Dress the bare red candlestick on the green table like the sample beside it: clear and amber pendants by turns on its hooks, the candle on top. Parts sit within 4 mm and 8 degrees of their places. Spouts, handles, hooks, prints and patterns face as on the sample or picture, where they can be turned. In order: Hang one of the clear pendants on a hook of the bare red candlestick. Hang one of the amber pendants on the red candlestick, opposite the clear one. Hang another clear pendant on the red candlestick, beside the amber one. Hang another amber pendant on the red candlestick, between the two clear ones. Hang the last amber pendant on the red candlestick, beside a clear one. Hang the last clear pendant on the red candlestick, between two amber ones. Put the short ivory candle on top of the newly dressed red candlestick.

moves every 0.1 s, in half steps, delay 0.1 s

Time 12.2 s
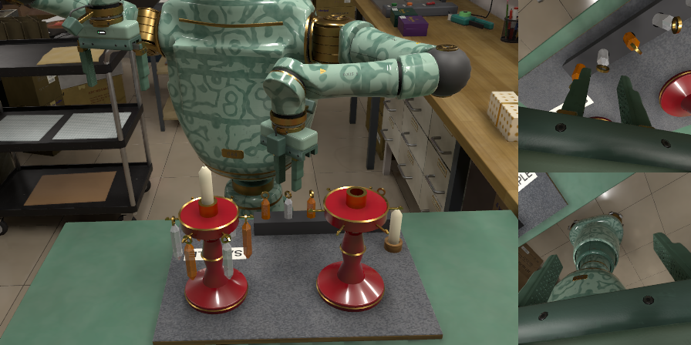C529 R426588500501600501404501528110e369543543 L512635476500600500570500429033e584579481

hold
hold
L498514501498500501500
L497528502
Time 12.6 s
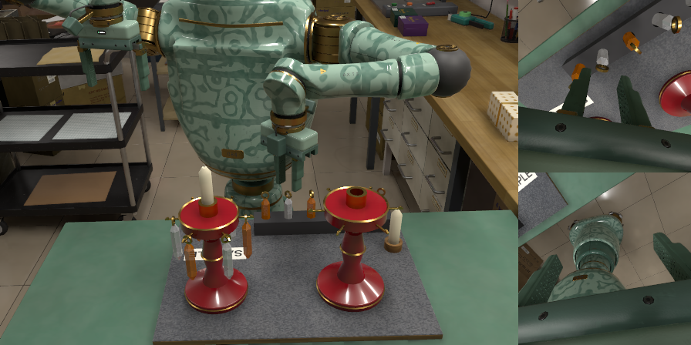C529 R426588500501600501404501528110e369543543 L512635476500600500570500429033e584579481

L495538504498500501500
L495538504
L498536504
L500528503
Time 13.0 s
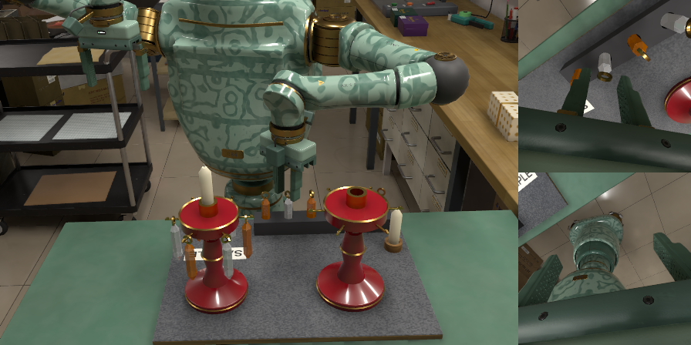C529 R426588500501600501404501528110e369543543 L511642477499600499570500429033e584583481

L501518502
L500510500
hold
hold
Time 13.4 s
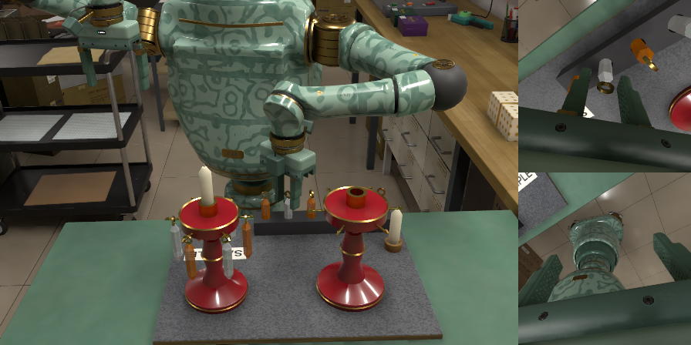C529 R426588500501600501404501528110e369543543 L511647477499600499570500429033e584586481

L500498500498500501476
hold
hold
L501500502
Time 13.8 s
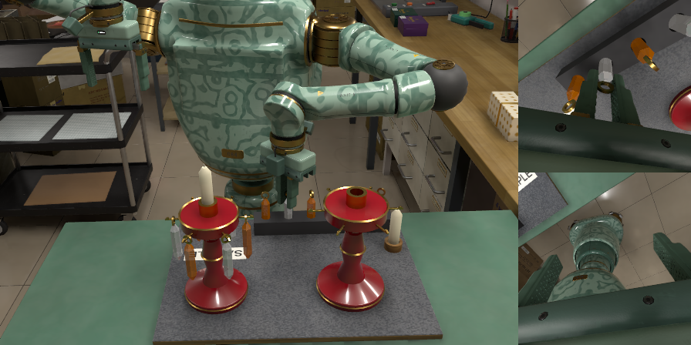C529 R426588500501600501404501528110e369543543 L511647477498600499570500429017e584586481

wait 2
L501486502
L501472502
L500454500499504498500
L498442497500508497500
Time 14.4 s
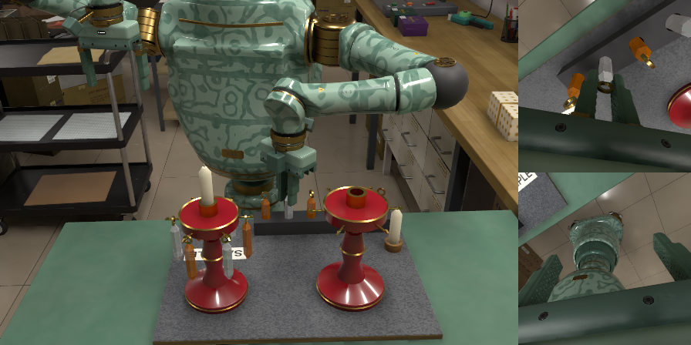C529 R426588500501600501404501528110e369543543 L511644477498600499570500429016e584584481

L497434480502518499500
L497434461500528500500
L496442444500534500500
L494454431499536498500
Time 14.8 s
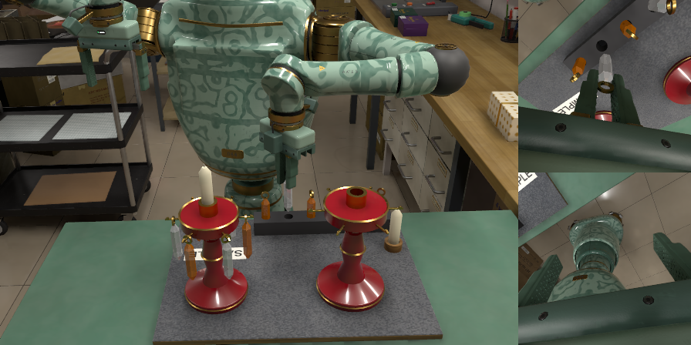C529 R426588500501600501404501528110e369543543 L511631473499600499561500421016e583577481

L493466421499534498500
L495476417499536498500
L500488416499536498500
L504496415497534500500
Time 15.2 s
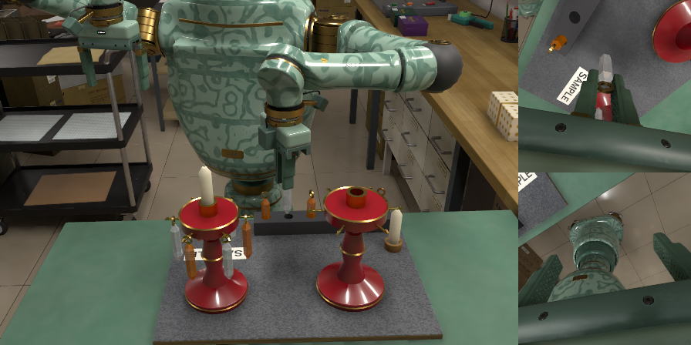C529 R426588500501600501404501528110e369543543 L509624459499600499541500409016e579576478

L514502415497534500500
L522506419499534498500
L525508432499530498500
L522506447497524500500e488522494
